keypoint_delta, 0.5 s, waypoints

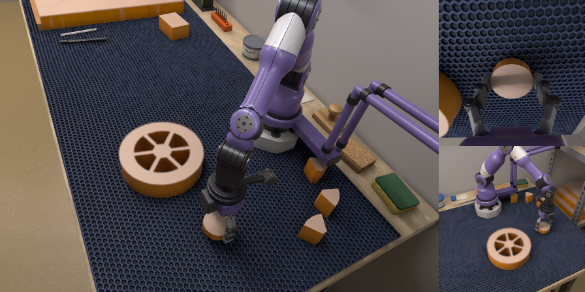R 65 584 328, 0 100 0, 46 0 -89, 63. Camera 614, 8 73 68, 99 -11 0

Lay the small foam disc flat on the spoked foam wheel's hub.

R482443522502501497498501505
